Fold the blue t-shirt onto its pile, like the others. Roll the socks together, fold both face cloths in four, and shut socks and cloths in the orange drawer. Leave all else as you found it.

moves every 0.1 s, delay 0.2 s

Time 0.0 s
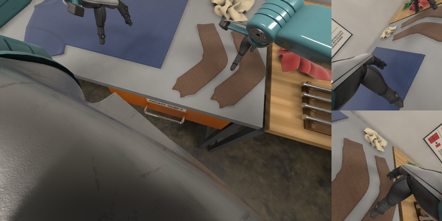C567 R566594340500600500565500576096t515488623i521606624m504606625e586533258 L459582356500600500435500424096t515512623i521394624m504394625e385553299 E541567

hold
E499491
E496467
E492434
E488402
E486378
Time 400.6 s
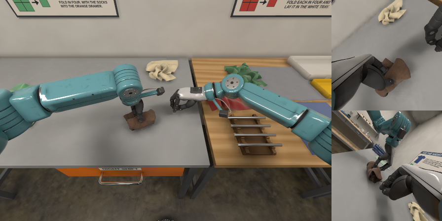C548 R510605346455589508412454515000t512544622i524547625m504552627e598569287 L474610338513595470536467413007t516464624i519442625m504443625e412556296 E500549

L496502509486499494500
L496502509486499494500m501513494
L496503510486499494500
L495504510487500494500
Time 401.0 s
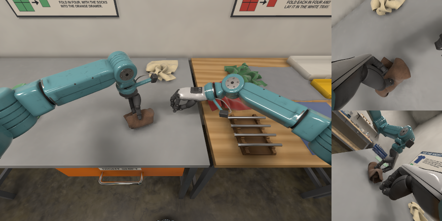C548 R510605346455589508412454515000t512544622i524547625m504552627e598569287 L473610341520586454534449421007t516465624i519442625m504444625e414556297 E500549

L495505511487499494500
L495506511486499494500
Rm500498498 L496505510488499495500
L497504508492500497500
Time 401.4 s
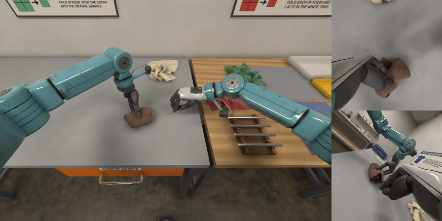C548 R510605346455589508412454515000t512544622i524547625m504552627e598569287 L471611344528573438529432433007t516465624i519442625m503444625e420557299 E500549

L498503504496500498500
hold
Lt504460479
hold
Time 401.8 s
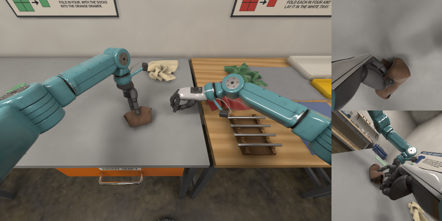C548 R510605346455589508412454515000t512544622i524547625m504552626e598569287 L470612347531564430526424441007t516465624i519442625m503444625e428556301 E500549

hold
L499500502504500503500t503469485i501518492m501507496
L499499504511500506500t500494497i502498499m501490500
L498499505515500507500t499520500i501479501m501481501e480496496
L498500504516500507500t498527500i500474501m501477501
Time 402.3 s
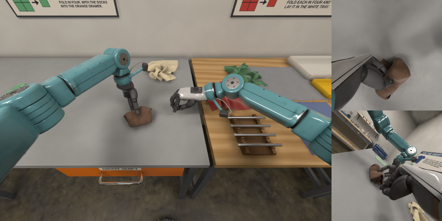C548 R510605346455589508412454515000t512544622i524547625m504552626e598569287 L470612347529569433528427437008t517465624i521442625m503443625e425556300 E500549

L498500504515500506500t499528500i499476500m500479500
L498499505514500506500t499514499i500490499m500488499
L498499505513500506500t500503500i500499500m500496500
L498500505513500505500
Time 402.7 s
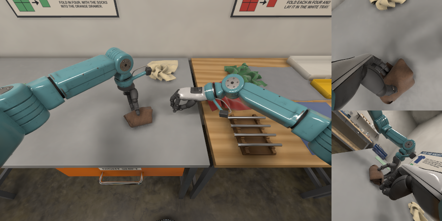C548 R510605346455589508412454515000t512544622i524547625m504552626e598569287 L469613350522584451534446423061t515491624i521414625m504417625e418555299 E500549

L498500505512500505500t500498500
L498500505511500505500
L498499505511500505500
L497499505511500505500
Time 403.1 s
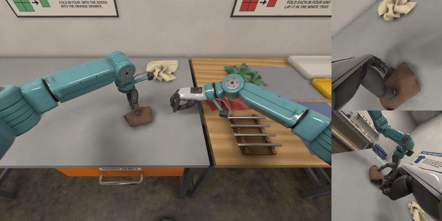C548 R510605346455589508412454515000t512544622i524547625m504552626e598569287 L468613353514593467538464415061t515491624i521416626m504415626e415555298 E500549

L497499505510500504500
L498499506509500504500
L498500505509500504500
L498500505509500504500e498497500
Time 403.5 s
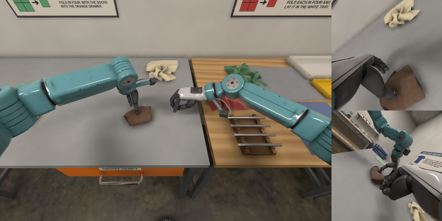C548 R510605346455589508412454515000t512544622i524547625m504552626e598569287 L466612356508598482540480410061t515491624i521416626m504415626e414555297 E500549

L497500505508500504500
L497499506508500504500t501499501
L498499505507500503500
L498499504507500503500
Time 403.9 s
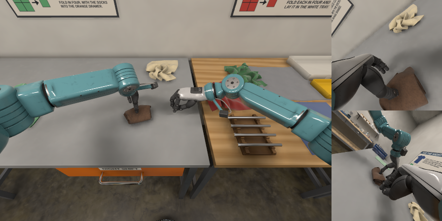C548 R510605346455589508412454515000t512544622i524547625m504552626e598569287 L465612358503600493540493409061t515491624i521416626m504415626e413554297 E500549

L499500502505500502500
L499501501t500499500
hold
hold
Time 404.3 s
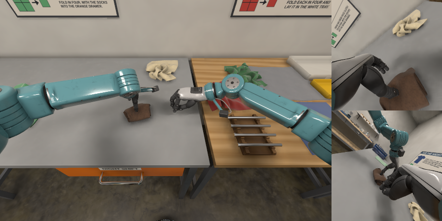C548 R510605346455589508412454515000t512544622i524547625m504552626e598569287 L464612360499600503541503409061t515491625i521416626m504415626e413555297 E500549

L500500500
Lt500499499
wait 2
L500499500
L500497500
L500494500
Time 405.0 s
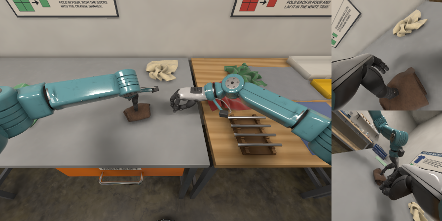C548 R510605346455589508412454515000t512544622i524547625m504552626e598569287 L464612360499600503541503409060t515490624i521416626m504415626e413555297 E500549

L500492500
L500489500
L500487500
L500485500500501500500t500500501
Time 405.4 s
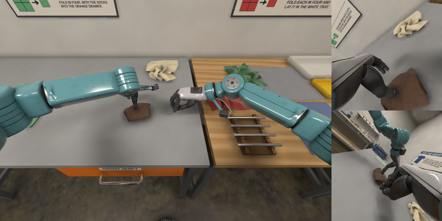C548 R510605346455589508412454515000t512544622i524547625m504552626e598569287 L464608360499600503541503409060t515490624i521416626m504415626e413553297 E500549

L498481498500503500500
L496477496500505500500
L495478496500504500500e489486498
L496484497500503500500
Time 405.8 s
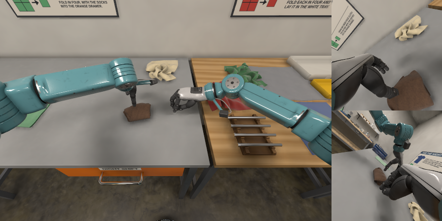C548 R510605346455589508412454515000t512544622i524547625m504552626e598569287 L463600359499600504537504407060t515490625i521416626m504415626e410550297 E500549

L498491499
R500500500
hold
hold
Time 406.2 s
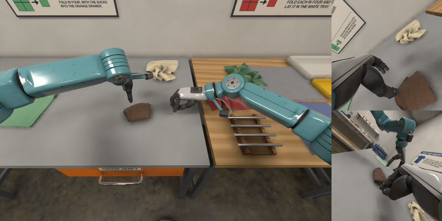C548 R510605346455589508412454515000t512544622i524547625m504552626e598569287 L462596358499600504534504406060t515490625i521416626m504415626e408547296 E500549

R503496501500504499500t501498500i500502500m500499499 L498498499500501500500t500497500i500504500m500505500
R506491502500508499500t501490501i501509502m500507500 L496494498500502500500
R510485503500511500500t501483501i501518502m500513500e517484495 L494490497501504500500i500504500
R513483504500514500500t501482502i501521502m500516500 L492488497501505501500t500501500i500501500m500501500
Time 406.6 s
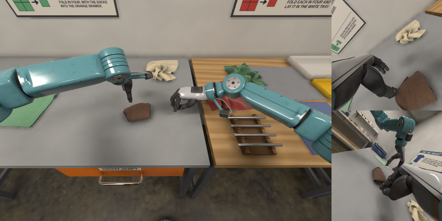C548 R512603347456589510413455520000t512542622i523547625m504553626e601567286 L462595358499600504533504406055t515488625i521419626m504419626e407546296 E500549

R515482505500516500500i500515500 L492488496501505501500t500494499i500504499m500503499
R515483505500516500500t501494501 L492489496501505500500t500499500i500501500m500501500
R515484506500515500500i498503499 L492490496501505500500t500497500i500503500m500501500
R516485506500515500500 L492491496501505500500t500501500i500499500m500499500
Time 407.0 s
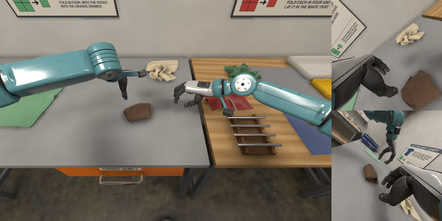C548 R518596349460589520419455539029t513524624i524568627m504569626e609558283 L458590357499600506526506404048t516485625i521422625m504422625e401544293 E500549

R516486506500516500500t501500500 L492492495501506500500
R516488506500516501500 L493493495501506500500
R516489506500516501500 L493494495500505500500
R518491507500516500500t501501501i499501500 L493495495500504500500
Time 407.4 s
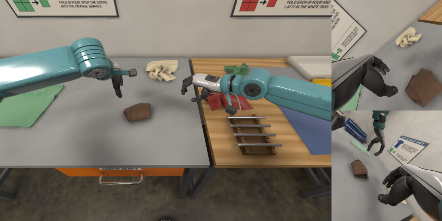C548 R524591352464589528429455553031t514523624i522569626m504569626e613552281 L455587355499600507519507402050t516486625i521421625m504421625e397543291 E500549

R519491509500516500500 L493495495500504500500
R519491509500516500500i499500500 L493495495500505500500
R519491509500516500500m500500499 L493496495500505500500
R520492510500516500500e503502496 L493496494500505500500
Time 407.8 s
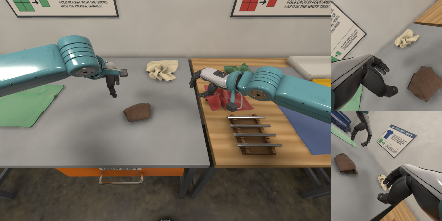C548 R533586356472589536445454570030t515524625i521569626m504569626e617555277 L452584353499600508511508401050t515486625i521421625m504421625e392542287 E500549

R520492510501516500500 L494496494500504500500
R520492510501516500500 L494496494500504500500
R521494511501516500500 L493497494500505500500
R522494511500516500500 L494497494500505500500
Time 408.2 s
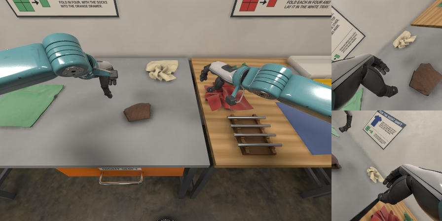C548 R541583360481589542463454581030t515524625i521569626m504569625e617556275 L449582350500600508505508400050t515486625i521421625m504421625e388541283 E500549

R522495511500515500500 L494498493500505500500
R522496512500515500500 L494498493501505500500
R522497513501516500500 L494499493501504500500
R522497512501516500500 L494499493500504500500
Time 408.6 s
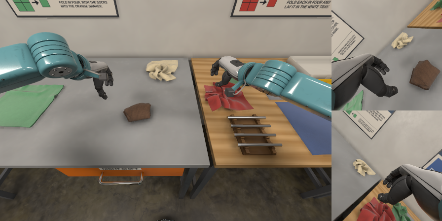C548 R550581364489589545480454586030t515524625i521569626m504569625e617557275 L447581348500600508498508400050t515486625i521421625m504421625e385541280 E500549

R518499510500512499500 L496499494500504500500
R513500507500508499500 L497500496
R507500504500505500500 L499500498500501500500
R503500501500502500500
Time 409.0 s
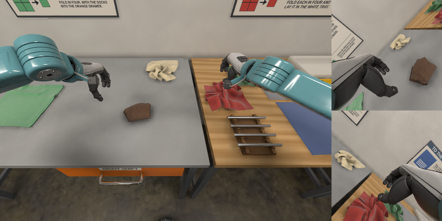C548 R559580369499588547498453588030t515524625i521569626m504569625e615558277 L445581345501600509492509401050t515486625i521421625m504421625e381541276 E500549

L500500500
hold
hold
B501505500
B503514500
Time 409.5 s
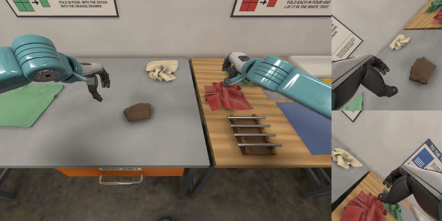C548 R560580370500588547500453588030t515524625i521569626m504569625e615558277 L445581345501600509492509401050t515486625i521421625m504421625e381541275 E500549

B506525500
B508535499
B509544499
L499500500 B510551499
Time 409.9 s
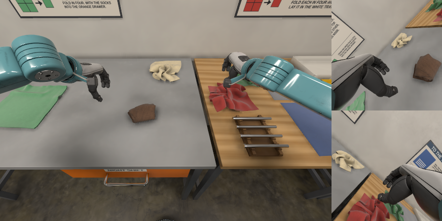C548 R560580370500588547500453588030t515524625i521569626m504569625e615558277 L445581345501600509492509401050t515486625i521421625m504421625e381541275 E500549

B511556499
B512561499
B513564499
B514565499
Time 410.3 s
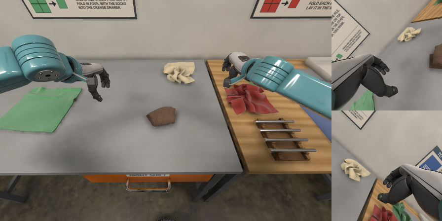C548 R560580370500588547500453588030t515524625i521569626m504569625e615558277 L445581345501600509492509401050t515486625i521421625m504421625e381541275 E500549

B514564499
B513562499
R500500500 B512559499
B511554500
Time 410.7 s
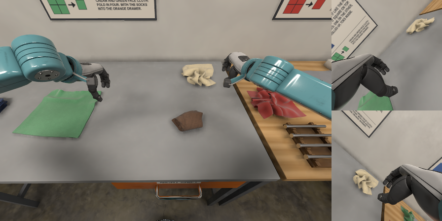C548 R560580370500588547500453588030t515524625i521569626m504569625e615558277 L445581345501600509492509401050t515486625i521421625m504421625e381541275 E500549

B509547500
B508539499
B506530499
B504520500
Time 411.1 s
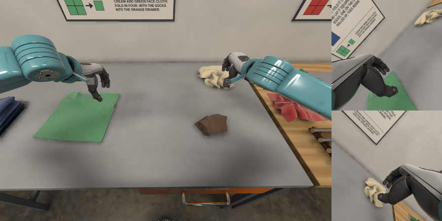C548 R560580370500588547500453588030t515524625i521569626m504569625e615558277 L445581345501600509492509401050t515486625i521421625m504421625e381541275 E500549

B502510500
hold
hold
hold
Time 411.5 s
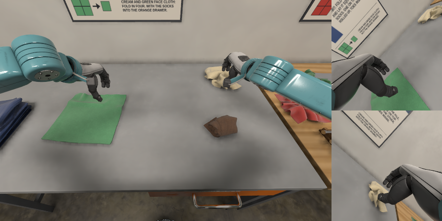C548 R560580370500588547500453588030t515524625i521569626m504569625e615558277 L445581345501600509492509401050t515486625i521421625m504421625e381541275 E500549

hold
hold
R500504500e498511500 L500503500e501511501
R500512501e494531500 L501511501e502530503
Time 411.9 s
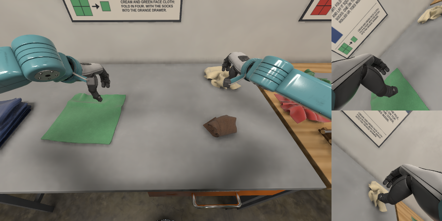C548 R560580370500588547500453588030t515524625i521569626m504569625e615558277 L445581345501600509492509401050t515486625i521421625m504421625e381541275 E500549

R499521501499500500500e490548500 L500521501499500500500e503545505
R500526501e488554500 L500526501e503550505
R500526501e488553499 L500527500e504550504
R500523500e487549499 L500524500e504547504
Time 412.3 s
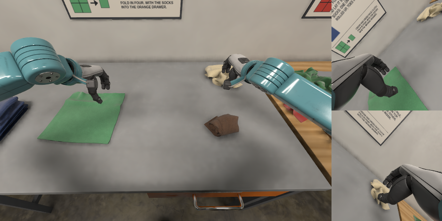C548 R560581368500589546500454589030t515525625i521569626m504569625e613565275 L445582343501600508492508401050t515486625i521421625m504421625e382546274 E500549

R500517499e487544501 L500517499e505542505
R500508499501500500500e487537503 L500508499e506535506
Re490522502 L500502499501500500500e505521504
L500499500
